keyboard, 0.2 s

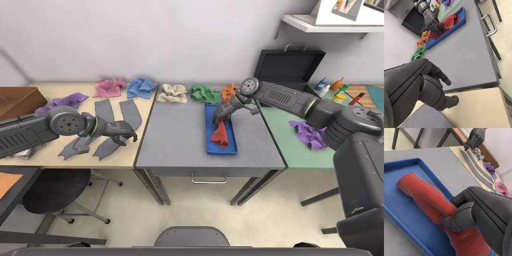R 131 460 421, -1 100 1, -99 0 -14, 0, tips 14 35 104, 18 47 105, 4 44 102, -10 44 102, -23 47 92. L -240 428 302, 1 100 9, -88 5 -48, 14, tips 12 -21 104, 13 -58 105, 5 -37 63, -8 -34 55, -18 -33 50. Base. Head 0 49. Camera 1270, 0 75 66, 100 0 0

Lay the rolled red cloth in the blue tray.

R> f1 z10 thumb -1 -8 2 index 0 3 1 middle 0 2 1 ring 0 3 -1 little 0 1 0
